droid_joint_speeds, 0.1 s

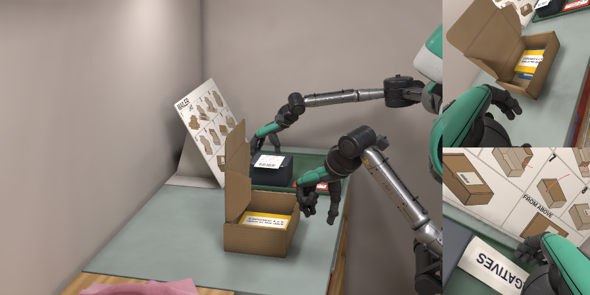R joints 89 61 -84 77 62 -52 36, 657 -413 33, -1 -4 -100, 98 -20 0, 66, tips 15 7 125, 21 87 125, 4 87 125, -12 88 122, -28 90 109. L joints 7 51 35 133 82 -98 -11, 387 321 163, 0 1 -100, -80 60 0, 44, tips 15 -17 124, 23 -76 125, 6 -76 125, -10 -41 66, -22 -39 59. Torso joints 177. Base. Camera 250 1623 736, 25 -92 -31, -96 -26 -1

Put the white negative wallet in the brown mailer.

[-0.06, -0.01, 0.00, -0.03, -0.02, 0.06, 0.01, 0.32, 0.000, 0.000, 0.000, 0.000, 0.000, 0.000, 0.000, 0.000, 0.000, 0.000, 0.000, 0.000, 0.000, 0.000, 0.000, 0.00, 0.00, 0.01, 0.01, 0.00, 0.00, 0.00, 0.54, 0.000, 0.000, 0.000, 0.000, 0.000, 0.000, 0.000, 0.000, 0.000, 0.000, 0.000, 0.000, 0.000, 0.000, 0.000, 0.000, 0.000, 0.000, 0.00]
